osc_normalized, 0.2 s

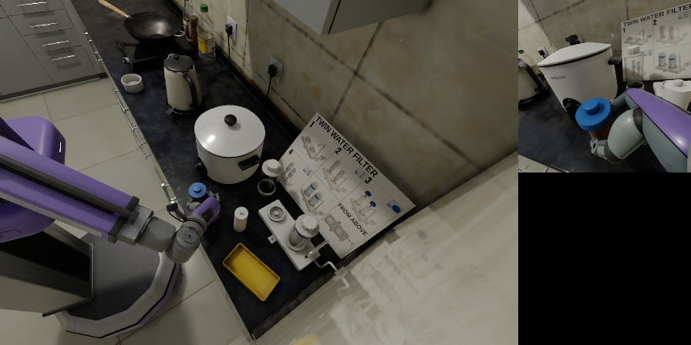R 498 -87 81, -16 75 -64, 98 21 0, 36, tips 16 20 122, 24 71 124, 6 71 122, -8 29 64, -17 31 56. Base. Camera 474 -479 812, 28 49 -83, 93 -35 12

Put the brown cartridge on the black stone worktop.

[0.000, 0.000, 0.000, 0.000, 0.000, 0.000, 0.55, -0.003, -0.032, 0.013, 0.002, 0.021, 0.005, 0.000, 0.013, 0.005, 0.000, 0.000, 0.000, 0.000, 0.000, 0.000, 0.000, 0.000, 0.000]
